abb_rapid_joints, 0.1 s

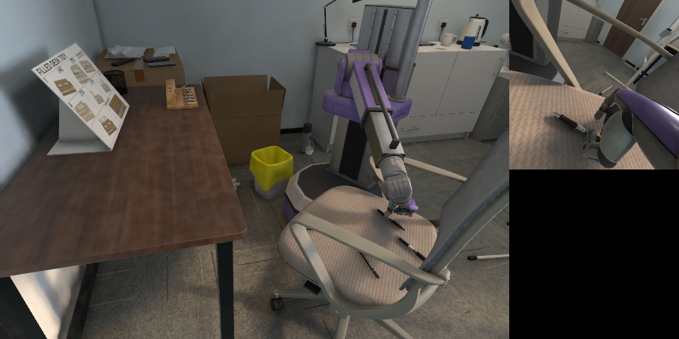R joints -44 71 188 27 -98 -117, 379 421 506, -6 -19 -98, -95 30 0, 6, tips 18 30 104, 18 65 105, 6 36 87, -9 31 78, -18 32 70. Torso joints 423. Base. Camera 1380 673 1229, -61 -60 -52, -71 70 3
MoveAbsJ [-44.3,70.6,188.4,27.2,-98.2,-117.3], vmax, fine, tool0;
g_MoveTo 6.0;
Set_thumb [17.7,29.7,104.3];
Set_index [17.8,65.4,105.1];
Set_middle [6.0,36.1,86.9];
Set_ring [-8.6,31.3,77.8];
Set_little [-18.5,32.0,70.3];
Set_torso [422.7];
Set_base [0.0,0.0,0.0];

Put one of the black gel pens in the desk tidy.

MoveAbsJ [-44.3,69.5,191.9,27.1,-97.2,-117.7], vmax, fine, tool0;
g_MoveTo 6.1;
Set_thumb [17.7,29.6,104.3];
Set_index [17.5,65.3,105.1];
Set_middle [6.1,36.5,86.4];
Set_ring [-8.7,31.2,76.8];
Set_little [-18.0,32.2,70.8];
Set_base [0.2,0.1,0.0];
